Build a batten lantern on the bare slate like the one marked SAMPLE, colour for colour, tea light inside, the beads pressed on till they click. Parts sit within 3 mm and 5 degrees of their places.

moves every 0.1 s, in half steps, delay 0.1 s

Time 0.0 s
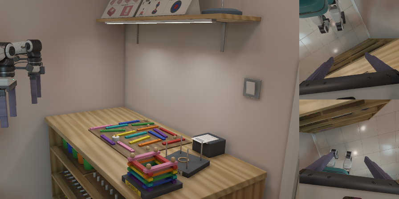C513 R367588514500600500523500403128e353534441 L360588603500600500478500598128e294533637

hold
R500498500
R500496500
R500490500e500490500 L500502500e499492504
R500486500e500482500 Le501488506
R500482500e500478500 Le501486506
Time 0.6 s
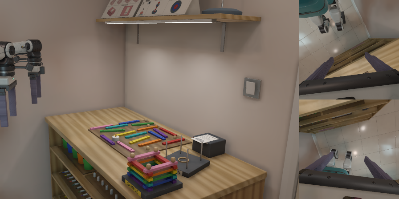C513 R367586514500600500523500403128e353532441 L359588603500600500478500598128e294532638

R500478500e500478500 Le501484506
R500472500e500472500 Le501480508
R500468500e500468500 Le501478508
R500466500e500466500 Le501476508
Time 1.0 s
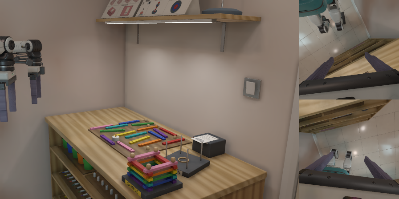C513 R367581514500600500523500403128e353526441 L360588603500600500478500598128e294528640

R500464500e500464500 L500502500e503474509
R500460500e500460500 Le503472509
R500458500e500460500 Le503472509
R500458500e500460502 Le505472509
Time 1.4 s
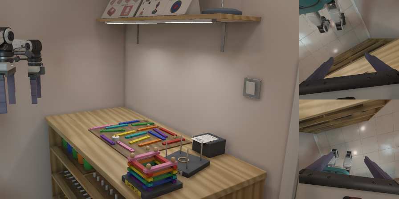C513 R367572514500600500523500403128e353517441 L359588603500600500478500598128e295522641

R500458500e500458502 Le505472509
R500456500e500458500 Le505470507
R500456500e500458500 Le505470507
R500458500e500458500 Le507472507
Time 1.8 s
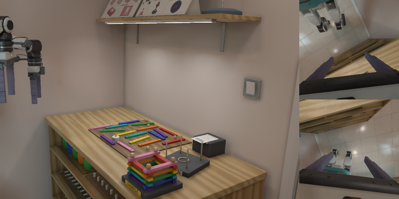C513 R367564514500600500523500403128e353511442 L359588603500600500478500598128e296517642

R500460500e500458500 Le507470507
R500460500e500458500 Le507470505
R500462500e500460500 Le507470505
R500466500e502462498 L500498500e508470503
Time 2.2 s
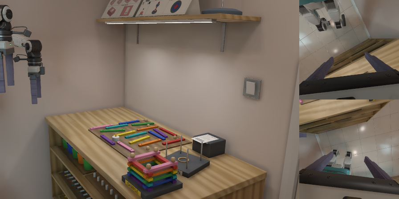C513 R367554514500600500523500403128e353499442 L359588603500600500478500598128e298509644

R500470500e502466498 Le508474503
R500474500e500472500 Le506480503
R500478500e500478500 Le504484501
R500482500e500482500 L500498500e504486501
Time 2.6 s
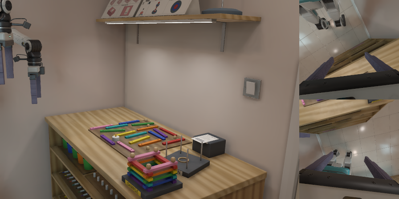C513 R367547514500600500523500403128e353493441 L359588603500600500478500598128e299504645

R500486500e500486500 Le504490501
R500492500e500490500
R500496500
hold
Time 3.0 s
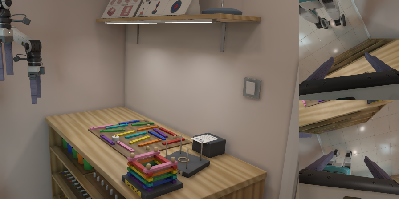C513 R367545514500600500523500403128e353491441 L359588603500600500478500598128e300502645

hold
hold
B502500498
B508500493
B517500484
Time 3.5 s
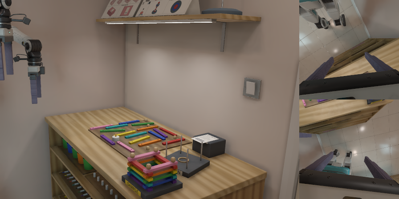C513 R367545514500600500522500402128e353491441 L360588602500600500478500598128e300502645

B526499474
L504502499 B535499466
L504500498 B544498458
R502500498 B551498451
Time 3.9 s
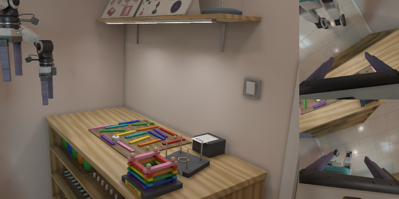C513 R380545507500600500512500401128e360491436 L383588596500600500488500599128e328502644

B556497445
B561497441
L500500498 B565496437
B568496434
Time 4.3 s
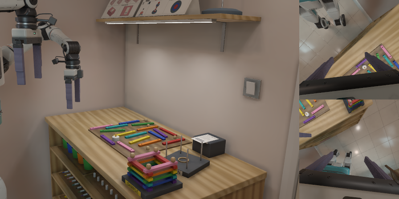C513 R400545494500600500497500400128e367491428 L416588581500600500504500600128e363502639

B569496433
B568496434
B566496435
B564496437
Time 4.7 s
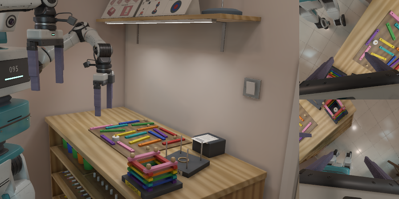C513 R422545473500600500477500403128e376491415 L455588555500600500524500597128e414502622

B560496441
B555497447
B548498453
B541499460
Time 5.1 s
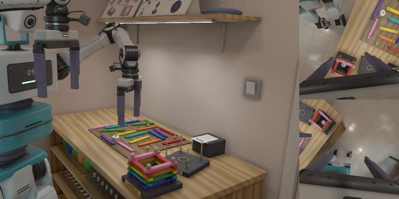C513 R438545449500600500459500409128e382491399 L486588523500600500542500591128e464502593

B533499468
B524499476
B515500485
R498498504 L498498504
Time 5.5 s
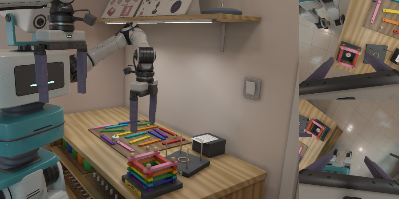C513 R443545438500600500452500412128e384491393 L497588509500600500549500587128e480502580

hold
hold
hold
hold
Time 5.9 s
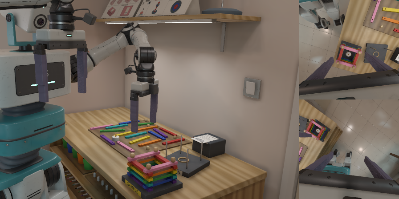C513 R442544439500600500452500412128e384491394 L496588510500600500549500587128e480502581

hold
R500500500
hold
hold
R500500500 E507503
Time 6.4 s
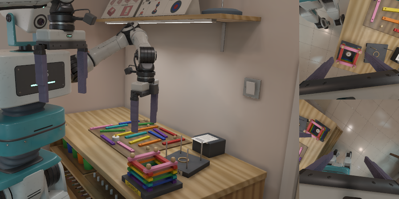C513 R443545439500600500452500412128e384491394 L496588510500600500549500587128e480502581

E528511
E560523
E593537
E621548
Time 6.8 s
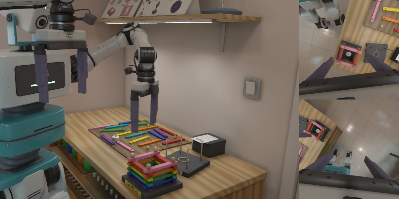C513 R443545439500600500452500412128e384491394 L496588509500600500549500587128e480502581

E639555
E644557
E637554
E617546
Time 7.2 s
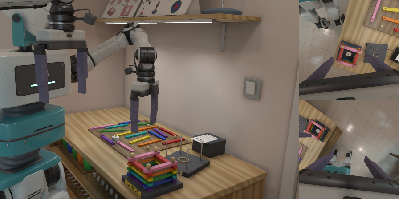C513 R443545439500600500452500412128e384491394 L496588509500600500549500587128e480502581

E586534
E551520
hold
hold
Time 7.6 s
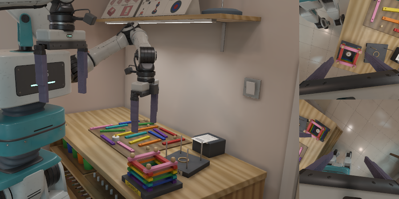C513 R443545439500600500452500412128e384491394 L496588509500600500549500587128e480502581

hold
hold
hold
hold
L500506516500496500460e501516517
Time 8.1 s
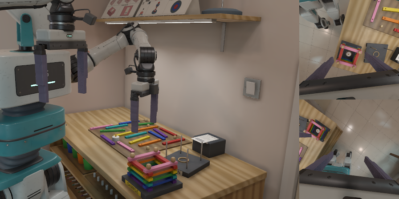C513 R443545439500600500452500412128e384491394 L496588509500600500549500587128e480502581

L497512536501492503460e501536540
L496522565501482503460e497564568
L496532589502472504500e487586588
L493536601503466507460e474598594
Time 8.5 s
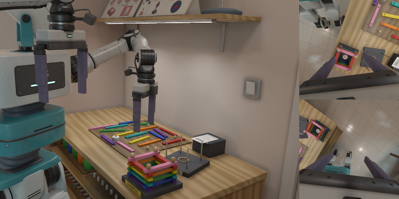C513 R443545439500600500452500412128e384491394 L496592520499600500540500592103e480510589

L491536604503466507460e459598592
L489538605503466507472
L484538605503464507500
L478538603502466508500
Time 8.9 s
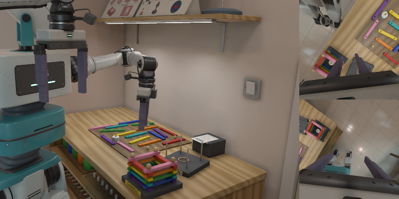C513 R443545439500600500452500412128e384490394 L494600542493600500515501599048e471531609

L474538601502466508500
L468538600502466508500
L465538598500466507500e399564540
L459538596500466507500e391546535
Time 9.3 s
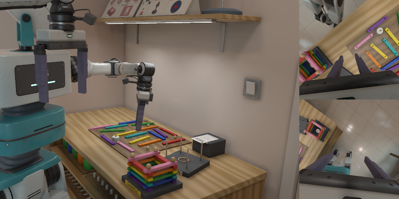C513 R443545439500600500452500412128e384491394 L487609567487599497485501599048e446551625

L454538596500464507500e389526527
L450538591500464507500e390504520
L447538589499466506500e393496511
L443536587499466506500e393496504
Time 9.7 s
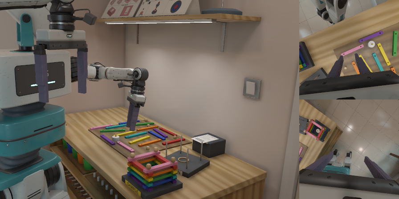C513 R443545439500600500452500412128e384491394 L477616585484598493462501593048e427554629

L440536585499466506500e399484498
L440536581499468506500e411480493
L444532571497470505500e425478490
L457524553498478503500e447474492
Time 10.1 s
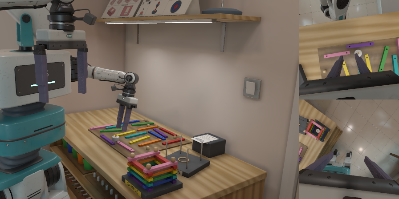C513 R442545439500600500452500412128e384491394 L464624603482597486440501580048e405552629

L471516536501486503500e468478495
L486508520502492501500
L495504509500496500500
hold
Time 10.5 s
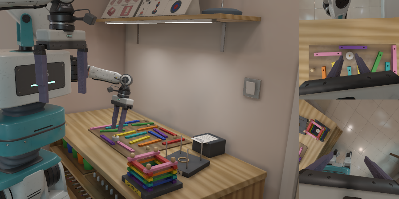C513 R443545439500600500452500412128e384491394 L459627610483597483432500574048e397548627

hold
hold
L498528499502500501500
L498554496e519482507
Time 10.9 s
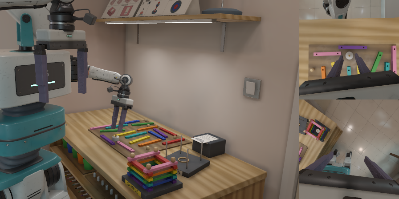C513 R443545439500600500452500412128e384491394 L459628610483597484432500573048e397548627

L497552498
L498536499
L500520500500500500500
L502510501
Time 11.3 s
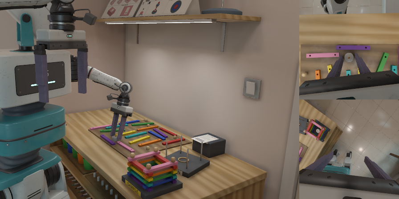C513 R443545439500600500452500412128e384490394 L458638610482597484432499573048e400547628

L500506500
hold
hold
L500498500500500500486
hold
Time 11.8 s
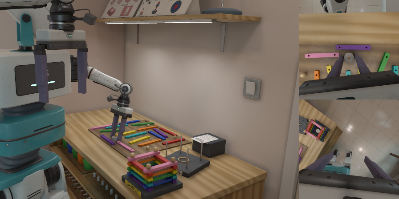C513 R443545439500600500452500412128e384491394 L458639610482597484432499573048e401547628

L500500500
hold
hold
hold
L501484498500500500496
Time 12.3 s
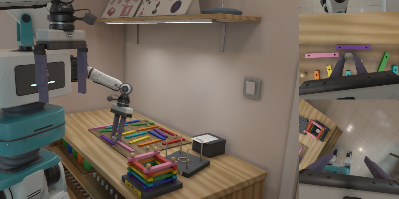C513 R443545439500600500452500412128e384490394 L458639610482597484432499573037e401547628

L506466494
L527448479e519494504
L550438460500498500500e542498508
L566438448e564502510
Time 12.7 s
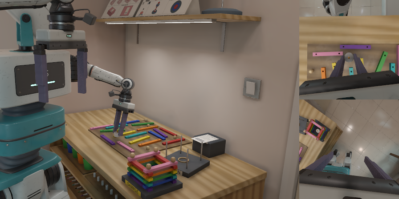C513 R442545439500600500452500412128e384491394 L462630607482597484432499573036e401545628

L573446441499498502500e578504509
L577452437500496500500e587502506
L579456438500496500500e592496502
L579458438e594496495
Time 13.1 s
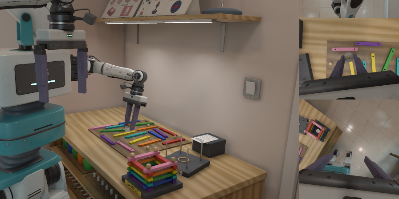C513 R443545439500600500452500412128e384490394 L478619594482597484430499572036e418545630

L580460436498498499500e596496487
L583464435498496499500e598492480
L581468434
L585472432499498497500
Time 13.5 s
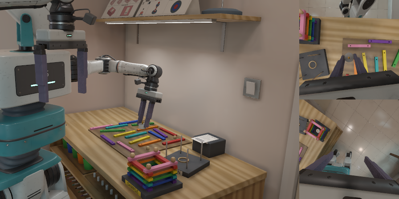C513 R443545439500600500452500412128e384491394 L496610580482597483429499570036e439544628

L585478432501496498500
L584484434
L585490432499498497500
L585496432499496497500
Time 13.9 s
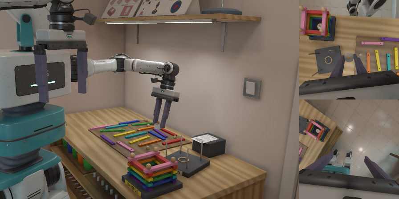C513 R443545439500600500452500412128e384491394 L514606565482597483428498569036e461541618

L587502433
L583506435e571486424
L575510440499498497500
L559508456499496497500
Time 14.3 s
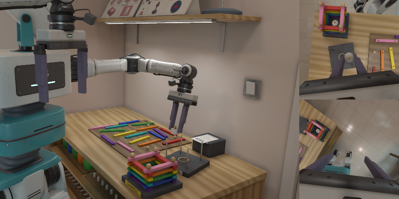C513 R443545439500600500452500412128e384491394 L532606550482597483426498568036e478539603

L537510473
L519506488
L509502496
hold
